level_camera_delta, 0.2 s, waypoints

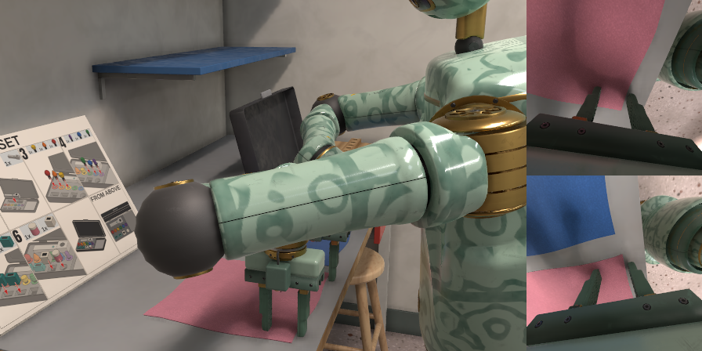R 94 456 962, 0 100 0, 95 0 -31, 46. L 28 456 778, -1 100 -1, 95 0 -32, 45. Base. Camera 469, 0 27 96, 100 1 0

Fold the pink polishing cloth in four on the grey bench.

R499500500500500500494 L499500500500500500496 B500500500
